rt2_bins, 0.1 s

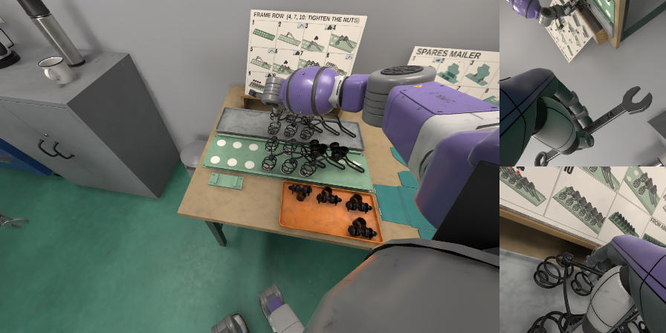R 585 -448 71, 6 -10 -99, 43 -89 12, 83, tips 15 -4 124, 24 99 125, 6 90 125, -10 41 58. L 494 344 240, 100 0 0, 0 100 1, 7, tips 14 -37 125, 22 -59 126, 4 -60 126, -10 -41 66. Base. Head -30 55. Camera 135 -36 558, 50 -29 -82, -50 -87 0

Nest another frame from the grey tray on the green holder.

0 131 131 130 128 128 128 73 128 127 129 128 129 128 128 128 128 128 128 128 128 128 128 128 128 128 255 128 128 128 128 128 128 128 128 128 128 128 128 128 128 128 128 128
